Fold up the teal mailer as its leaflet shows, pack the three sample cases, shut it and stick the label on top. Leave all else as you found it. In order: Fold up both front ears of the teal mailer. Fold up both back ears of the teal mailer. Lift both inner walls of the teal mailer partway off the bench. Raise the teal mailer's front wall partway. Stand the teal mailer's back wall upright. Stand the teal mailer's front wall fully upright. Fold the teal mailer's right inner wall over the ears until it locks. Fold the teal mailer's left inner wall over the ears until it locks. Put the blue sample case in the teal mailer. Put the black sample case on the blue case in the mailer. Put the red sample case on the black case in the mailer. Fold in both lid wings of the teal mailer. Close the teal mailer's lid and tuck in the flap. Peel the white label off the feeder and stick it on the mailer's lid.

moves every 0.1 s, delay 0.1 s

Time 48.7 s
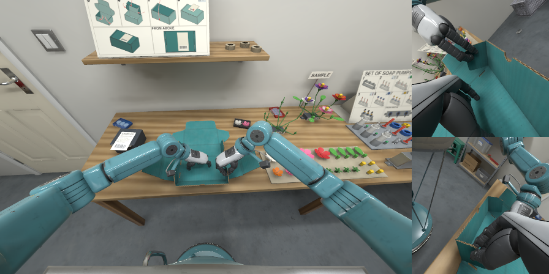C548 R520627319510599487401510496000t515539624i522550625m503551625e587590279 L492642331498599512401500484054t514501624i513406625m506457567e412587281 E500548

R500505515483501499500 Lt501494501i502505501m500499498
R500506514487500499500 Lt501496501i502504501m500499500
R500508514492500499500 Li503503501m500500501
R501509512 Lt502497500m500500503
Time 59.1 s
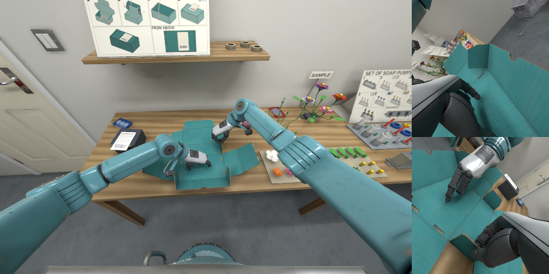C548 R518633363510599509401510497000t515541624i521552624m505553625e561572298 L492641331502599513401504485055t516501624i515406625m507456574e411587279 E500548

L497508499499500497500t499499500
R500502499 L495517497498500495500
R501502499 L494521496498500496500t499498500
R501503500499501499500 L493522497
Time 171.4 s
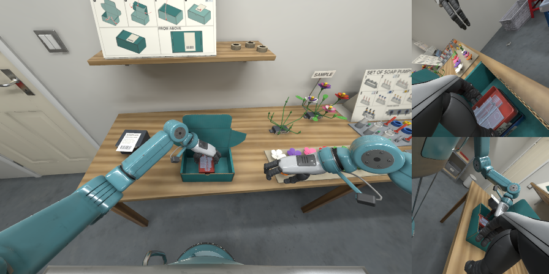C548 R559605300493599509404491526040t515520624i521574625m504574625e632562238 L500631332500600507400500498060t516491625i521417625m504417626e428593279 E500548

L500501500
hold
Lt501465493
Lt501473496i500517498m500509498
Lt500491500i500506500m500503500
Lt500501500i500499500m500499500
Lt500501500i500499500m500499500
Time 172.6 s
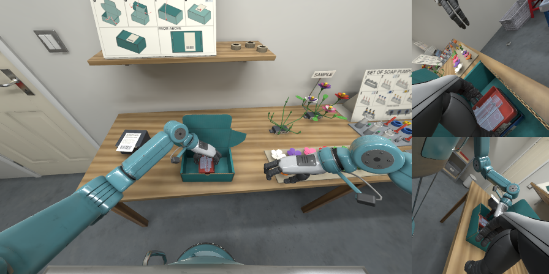C548 R559605301493599509404491526040t515520624i521574625m504574625e632562238 L500632332500600507400500498071t516497625i521411625m504411626e428594279 E500548

hold
Lt500501500
hold
Lt500499500
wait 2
R495499508505496499500t500505500i500496500m500495500 L500486499t500495500i500505500m500505500
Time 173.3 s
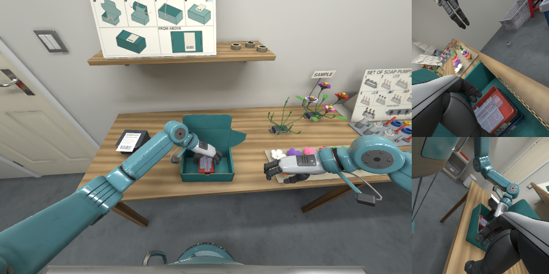C548 R559605300493599509404491526040t515520624i521574625m504574625e632562238 L500632332500600507400500498084t515503625i521404625m504404626e428594279 E500548

R490499516510493498500 L499472497t500490500i500511500m500510500
R487498520512491498500t500501500i500499500m499500500 L494466494t500489500i500511500m500511500
R487498520513491498500t500510498i500494499m500497499 L487468490t499489500i500511500m500512500
R487498519513491498500t500501500i500499500m500499500 L478471486t499490500i500512500m500512500
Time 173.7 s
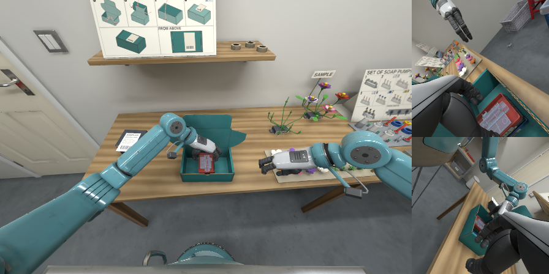C548 R554604308494597524401491513031t515525624i521570625m504571625e627571244 L497619329500600508400500498060t515491625i521416626m504416626e425591281 E500548

R488499519513491497500t500507498i500495499m500497499 L471475484500500500500t500490500i500512500m500513500
R488499520513491497500t500497501i500501501m500500501 L468482489506502500500t500491500i500511500m500506500
R488499520513491498500t500497501 L467488496513504499500t500491500i500506500m500506500
R488499520512491498500 L467491499517505499500t500497499i500504499m500504499
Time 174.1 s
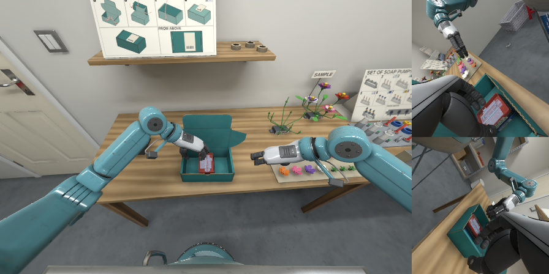C548 R549604317493591541400493499028t515526624i521568626m504569625e623577250 L485611325501599517400501500036t515480625i521430626m504428626e412591276 E500548

R489499519513491498500i500501500 L467491500518505499500t501484496i500512497m500509497e468501477
R491500519513491498500 L467491500518505499500t500498500i500501500m500501500
R493500519512491498500 L467491500517505499500t501491498i500505499m500503499
R496500519512491499500 L468492502517505499500t500505501i500494501m500497501
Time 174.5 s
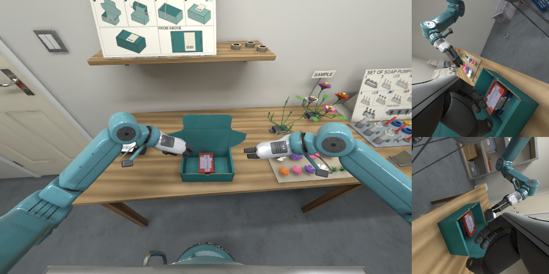C548 R545603326489583555401497484029t515525624i521569626m504570626e618580254 L471606326505591542400501508022t515472623i521435624m504433625e398590266 E500548

R499500517511490500500 L469493504518505499500t500504501
R502500515510489502500 L473495506516507498500i500495501
R504500514509488504500 L477497509514509497500
R505501513508487505500 L481499511512512496500
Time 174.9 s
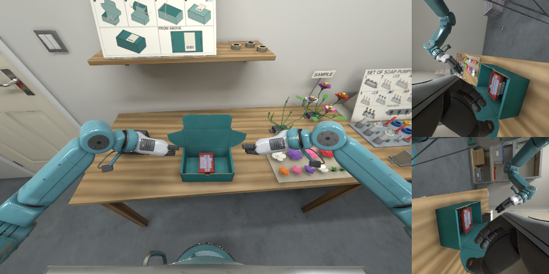C548 R545603333477573564405498469029t515525624i521569626m504570626e617581256 L460604329512579561402501518029t515475624i521431625m504431625e388586255 E500548

R506501513508487504500 L484499511511514496500
R508501514508487504500 L486500512510515495500
R509501514508488504500 L487501514510515495500
R509502514508488504500 L488501515510515495500
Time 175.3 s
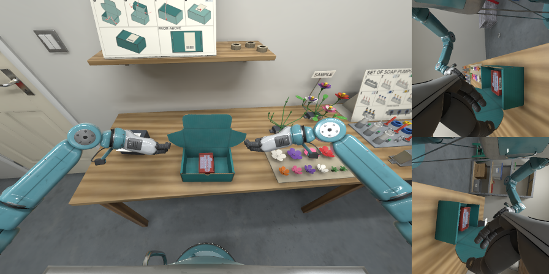C548 R547603339461564566413497451029t515525624i521569626m504570626e614583258 L454603334531567567408504539030t515476624i521431625m504431625e386585253 E500548

R509502514508487504500 L488501515510515496500
R509501514508487504500 L488502516510515496500
R509501514508488504500 L488502517510515496500
R509502514508488504500 L489502517510515495500
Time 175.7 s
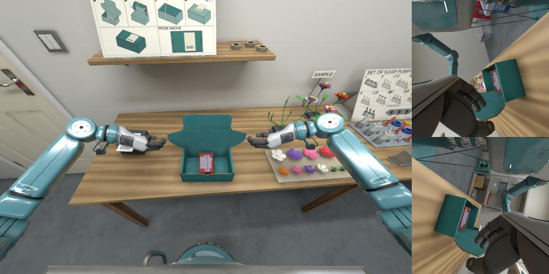C548 R550603344445553564424498436029t515525624i521569626m504570626e610584264 L450603341550555567419503558030t515476624i521431625m504431625e390586258 E500548

R508501513507488504500 L490501515509514496500
R505501508505492502500 L494501510506509498500
R502500503
hold
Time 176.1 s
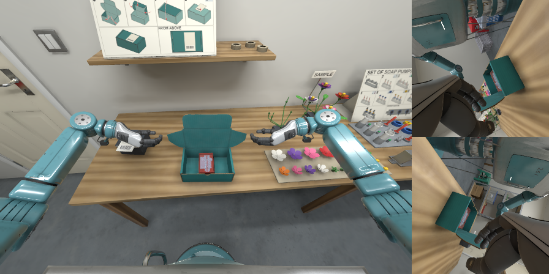C548 R552603348435547560432500427029t515525624i521569626m504570626e606584269 L448603345561547564428500569030t515476624i521431625m504431625e393586264 E500548

hold
hold
hold
R500500500
hold
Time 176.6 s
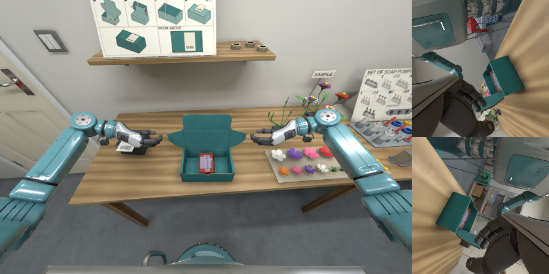C548 R552603348436547561431500427029t515525624i521569626m504570626e606584269 L448603345561547564427500569030t515476624i521431625m504431625e393586264 E500548

R501500500
hold
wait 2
R490500499 L510500498
R480500497 L520500497
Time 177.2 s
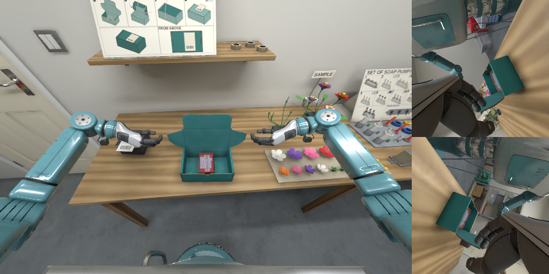C548 R552603348436547561431500427029t515525624i521569626m504570626e606584269 L448603345560547564427500569030t515476624i521431625m504431625e393586264 E500548

R475500496 L526500498
R475500498 L526500499
R475500499 L526499500
R477500499 L524500501
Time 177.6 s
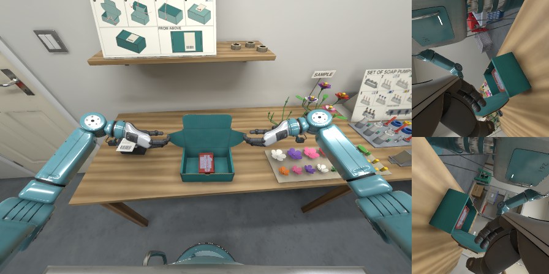C548 R542603347436547561431500427029t515525624i521569626m504570626e603587269 L459603344560547564427500569030t515476624i521431625m504431625e397589265 E500548

R486500500 L515500501
hold
R499500500
hold
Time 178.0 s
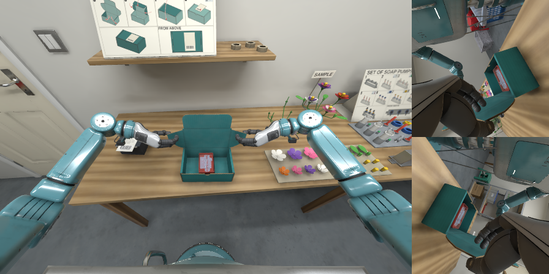C548 R537603346436547561431500427029t515525624i521569626m504570626e602587270 L464603344561547564427500569030t515476624i521431625m504431625e399590266 E500548

hold
Rt500505500i500494500m500494500 Lt500495500i500504500m500505500
hold
Rt500505500i500494500m500494500 Lt500495500i500505500m500505500
Rt500504500i500494500m500494500 Lt500496500i500505500m500505500
Rt500499500i500494500m500499499 Lt500501500i500505500m500505500
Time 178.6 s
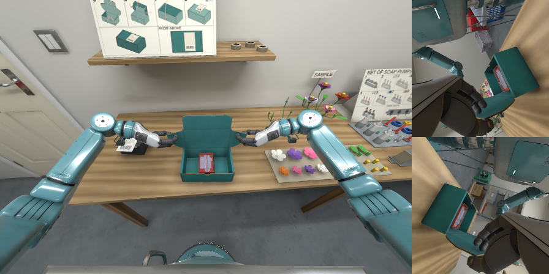C548 R537603346436547561431500427019t515529625i521563626m504564626e602587270 L464603344561547564427500569020t515471624i521436625m504436625e399590266 E500548

Ri500494500 Li500505500m500505500
Ri500494500 Li500505500m500500499
Ri500494500 L500500500i500505500m500499500
Rt500502499 Li500505500
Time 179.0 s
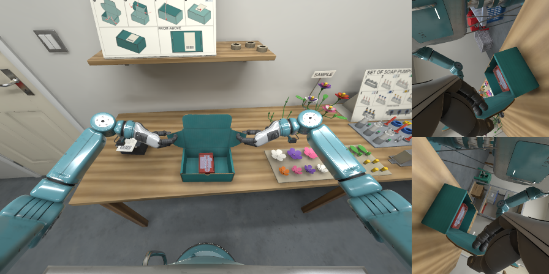C548 R537603346436547561431500427016t515528625i521556626m504563625e601587270 L464603344561547564427500569017t515473624i521442625m504439625e399590266 E500548

Rt501517495i499490495m500495498 Li500505500
Rt503532488i498481490m501489496 Li500505500
Rt505539481i498475485m501487494 Lt501484496i499509496m500506498
R500500500500501500500t504532484 Lt503468488i498518490m500512495
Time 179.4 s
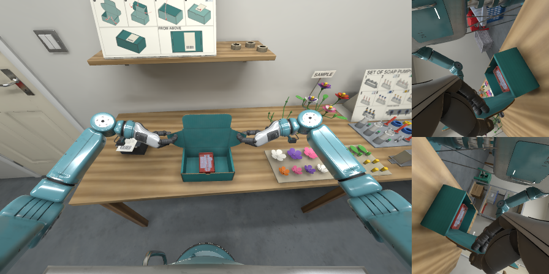C548 R537603346436547560432500427002t516537622i522551624m505558623e601587270 L464603344561547564427500569014t515472624i521448626m504438626e399590266 E500548

Rt504531484i497475486m500490496 Lt505460480i498523486m501515493
Rt505532483i497474485m500490496 Lt505467483
Ri497473485m500490496 Li497523487m500512494
Rm500490496
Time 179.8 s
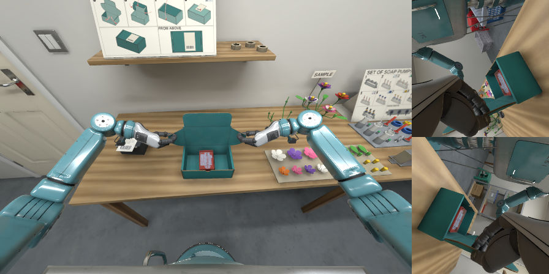C548 R537603346436547561431500427000t515539622i521551625m505556623e601588270 L464603344561547564428500569000t515463622i521451624m505444624e399590266 E500548

Li498524486
L499499500t506468483i498523486m501510495
R501500498 L499499499
R501500496 L499499497
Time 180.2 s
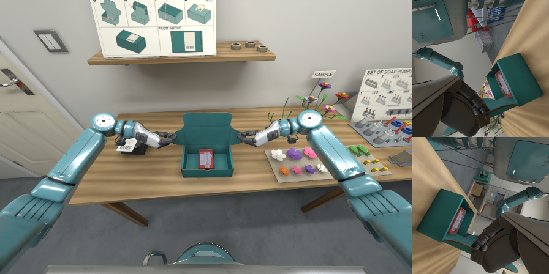C548 R537603346436547561431500427000t515538622i521550625m505556623e602588270 L464603344561547563428500569000t514463622i521451624m504445623e399590266 E500548

R501500494 L499500495
R500501493 L500500493
R499501492 L501500491
R498501491500504500500 L503500491500496500500
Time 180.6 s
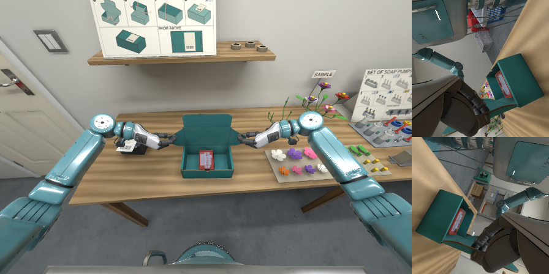C548 R536603344436547561431500427000t515538622i521550625m505555623e603588267 L464603342561547564428500569000t515463622i521451624m504445623e397590264 E500548

R496500490500512500500 L505500491500488500500
R494500490500518500500e514504474 L506500491500482500500
R493500490500519500500 L507500490500481500500
R493500491500519500500 L508500491500481500500
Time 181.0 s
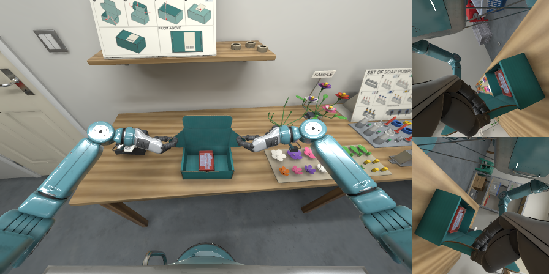C548 R535603340448547571419500441000t515538622i521550625m505555623e608590258 L466604339548548573417500555000t515463622i521451624m504446623e395593255 E500548

R492501492500520500500 L508500492500480500500
R491500492500519500500 L509500493501481500500
R491500492500518500500 L510499493501482499500
R490500493500516500500t506533483m500491495 L511499494500483499500
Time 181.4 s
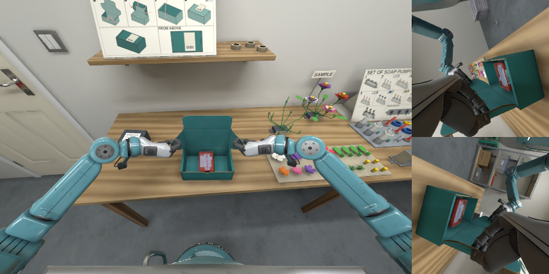C548 R532603338469547582406500465000t515538622i521550625m505554623e609592251 L469604336527547584405500531000t515463622i521451624m504446623e395597247 E500548

R488500493500515500500 L512500494500484500500
R487500495500514500500 L512500495500486500500
R487500496500514500500 L513500496500487500500
R486501497500512500500i497473484 L514500498500488501500i498524485m501506497
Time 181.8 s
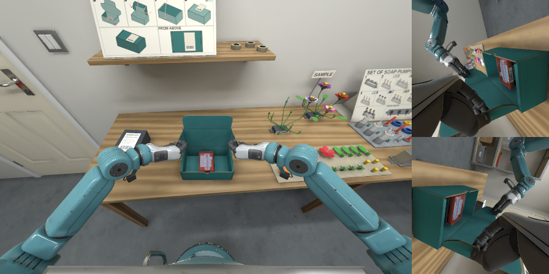C548 R528603335487547587401499485000t516539622i521550625m504553622e600600246 L473604334509547588400501510000t515462622i521451624m504448622e406605242 E500548

R486501498500511499500 L514500499500489501500
R488500500500510499500 L513500500500490500500
R489500501500508500500t504531483i497472482m501494496 L511500501500492500500
R491501501500506500500 L508500501500495501500
